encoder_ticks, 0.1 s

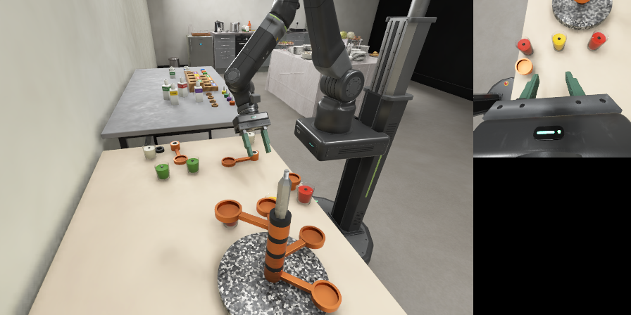R joints -14 41 98 53 54 54, 433 200 128, -14 63 -76, 98 22 0, 53. Torso joints 458. Camera 628 842 502, -16 -84 -51, -98 18 0
1892,2513,3161,2650,2667,2660,53,458

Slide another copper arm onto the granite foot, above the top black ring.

1967,2545,3168,2619,2711,2562,56,458
